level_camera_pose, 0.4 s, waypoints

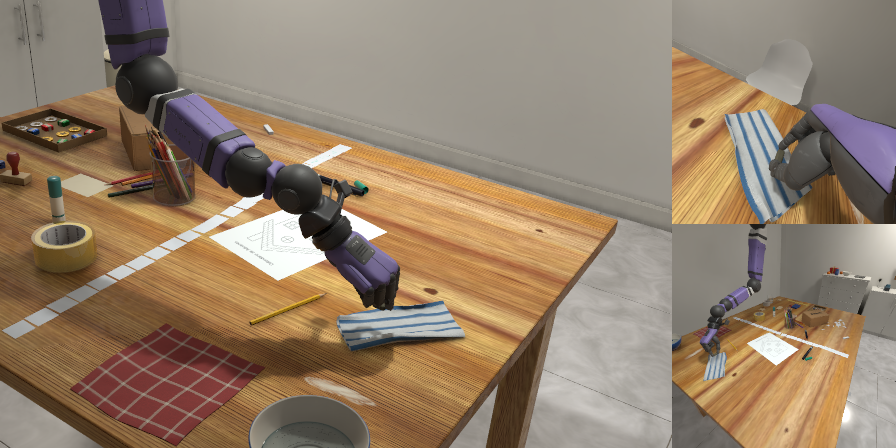R 110 669 1021, 19 95 23, 82 -3 -57, 3, tips 16 30 122, 16 63 122, 7 33 70, -8 29 65, -17 31 57. Base. Camera 727, 3 46 89, 100 -6 0
R528667505519595523582497443003t500500500i500500500m500500500r500500500l500500500 B500500500

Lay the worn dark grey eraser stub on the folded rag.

R528676505519596522582497443000t500508497i501491497r500500499l501500501
